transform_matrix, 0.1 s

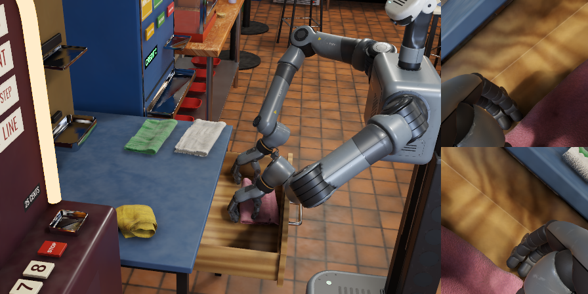R 499 -166 654, -3 0 -100, 100 1 -3, 39, tips 17 19 124, 26 74 125, 6 74 125, -15 74 121. L 482 41 647, -3 2 -100, -100 -2 3, 38, tips 17 -19 123, 26 -74 125, 6 -74 125, -15 -74 121. Base. Camera 400 1498 1705, 10 -87 -48, -99 -14 3
right matrix: -0.009 1.000 -0.029 0.499 1.000 0.009 0.005 -0.166 0.005 -0.029 -1.000 0.654; gripper: 0.039; thumb: 0.017 0.019 0.124; index: 0.026 0.074 0.125; middle: 0.006 0.074 0.125; ring: -0.015 0.074 0.121
left matrix: 0.019 -0.999 -0.027 0.482 -1.000 -0.020 0.019 0.041 -0.020 0.027 -0.999 0.647; gripper: 0.038; thumb: 0.017 -0.019 0.123; index: 0.026 -0.074 0.125; middle: 0.006 -0.074 0.125; ring: -0.015 -0.074 0.121
base: 0.000 0.000 0.000

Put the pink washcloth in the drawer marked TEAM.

right matrix: -0.009 1.000 -0.029 0.499 1.000 0.009 0.005 -0.166 0.005 -0.029 -1.000 0.652
left matrix: 0.020 -0.999 -0.025 0.482 -1.000 -0.021 0.019 0.041 -0.020 0.025 -0.999 0.644; thumb: 0.018 -0.020 0.124
